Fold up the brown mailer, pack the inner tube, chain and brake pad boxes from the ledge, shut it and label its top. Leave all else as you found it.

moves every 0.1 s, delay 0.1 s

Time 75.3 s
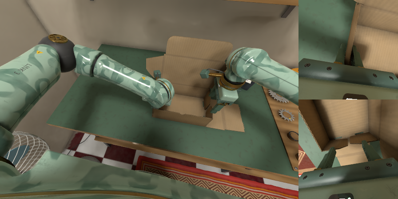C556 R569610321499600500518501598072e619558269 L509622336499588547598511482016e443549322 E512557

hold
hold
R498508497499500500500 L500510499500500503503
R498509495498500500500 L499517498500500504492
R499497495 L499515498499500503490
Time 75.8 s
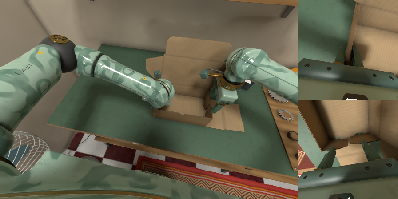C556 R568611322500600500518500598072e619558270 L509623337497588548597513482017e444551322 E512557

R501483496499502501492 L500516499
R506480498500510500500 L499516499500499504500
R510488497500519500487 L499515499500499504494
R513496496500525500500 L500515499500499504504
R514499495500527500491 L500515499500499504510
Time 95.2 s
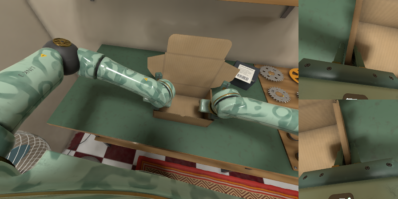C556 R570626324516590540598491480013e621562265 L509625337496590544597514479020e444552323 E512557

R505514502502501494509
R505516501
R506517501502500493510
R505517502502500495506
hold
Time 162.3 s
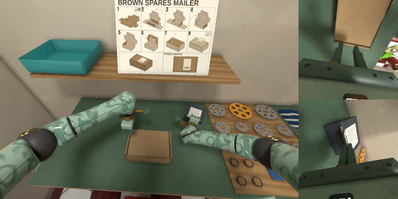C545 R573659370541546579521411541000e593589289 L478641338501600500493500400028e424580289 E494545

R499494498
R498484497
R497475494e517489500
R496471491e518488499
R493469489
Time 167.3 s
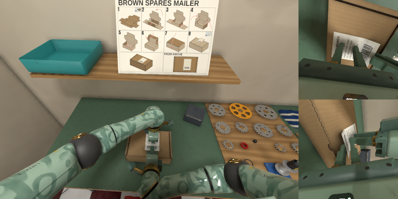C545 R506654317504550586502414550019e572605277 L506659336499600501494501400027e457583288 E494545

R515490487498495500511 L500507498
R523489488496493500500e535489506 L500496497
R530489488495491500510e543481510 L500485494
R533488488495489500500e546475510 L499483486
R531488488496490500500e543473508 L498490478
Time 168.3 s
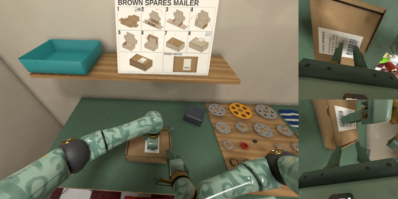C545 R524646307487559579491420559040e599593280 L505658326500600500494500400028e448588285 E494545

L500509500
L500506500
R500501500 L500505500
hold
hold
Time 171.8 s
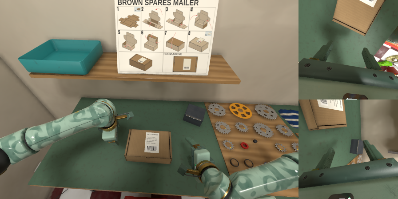C545 R545633311487559580492419558080e618575278 L463629325501598518511517402080e401578278 E494545

L499501499
R500501499
hold
hold
hold
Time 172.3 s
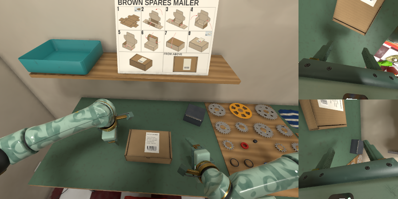C545 R545633311487559580491419558080e618575278 L463629325501598518511517402080e400578278 E494545

hold
hold
hold
hold
hold
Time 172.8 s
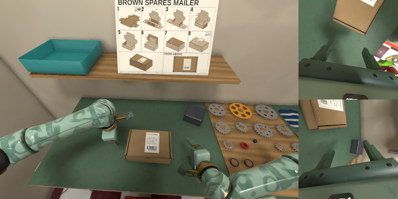C545 R545633311487559580491419558080e618575278 L463629325501598517511517402080e400578278 E494545

done
